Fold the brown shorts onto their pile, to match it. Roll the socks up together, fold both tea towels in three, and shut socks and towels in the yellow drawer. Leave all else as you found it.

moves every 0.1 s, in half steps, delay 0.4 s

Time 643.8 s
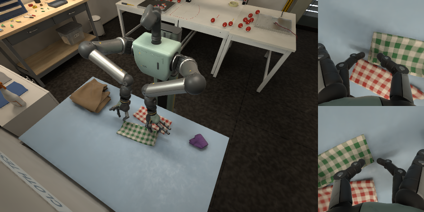C552 R432727401475594477428497569028t500476645i523603629m500522646r477603629e396622450 L492728372509594466402515515028t500523645i523398629m500478646r477397629e543621379

R486480515505532496500 L494482480509486505500
R487478513499532495500 L494482482509484505500
R490480513492530493500 L493482484507484504500
R489480514489528491500 L492482486508484502500
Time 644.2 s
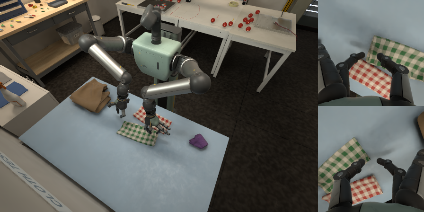C552 R428722404474596490449495586028t500476645i523603629m500522646r477603629e399615452 L491724366509597476401510504028t500523645i523398629m500478646r477397629e547621379

R489480514486528492500 L494484487508484502500
R491482515486528492500 L494484487505484503500
R492482514486528492500 L495484485505484503500
R492482514486528492500 L495484485505484503500
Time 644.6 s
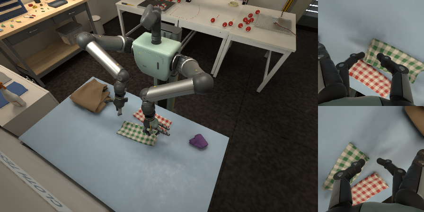C552 R426718407478597490470503595028t500476645i523603629m500522646r477603629e394614456 L489721363509598483401507492028t500523645i523398629m500478646r477397629e549621379

R493482515485528491500 L495486485506484501500
R493484515484528492500 L495486485506486501500e489494503
R492484514485530493500 L494486487505486503500e490488505
R493484512486528492500 L494486487505484503500e490488505
